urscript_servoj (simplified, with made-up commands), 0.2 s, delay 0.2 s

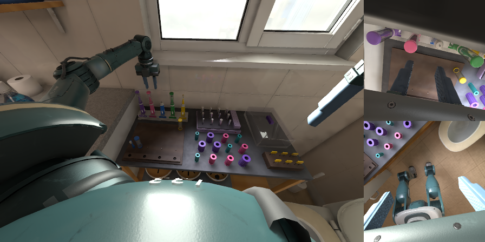R joints 133 39 -95 113 -51 98 -105, 327 -129 468, 0 0 -100, 0 -100 0, 110. L joints 79 59 -71 61 80 -95 27, 521 508 244, 0 0 -100, 47 -89 0, 37. Torso joints 445. Base. Head 32 47. Camera 97 42 605, 58 36 -73, 53 -85 0
right: servoj([2.3206, 0.6873, -1.6563, 1.9715, -0.8831, 1.7050, -1.8346])
right: rq_move(0)
left: servoj([1.3773, 1.0370, -1.2336, 1.0562, 1.3980, -1.6666, 0.4781])
left: rq_move(168)
set_torso([0.445])
set_base([0.000, 0.000, 0.0000])
set_head([0.5576, 0.8162])

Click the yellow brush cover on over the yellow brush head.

left: servoj([1.2427, 1.0162, -1.2332, 1.2853, 1.3907, -1.5758, 0.7244])
left: rq_move(167)
set_base([0.000, 0.000, -0.0001])
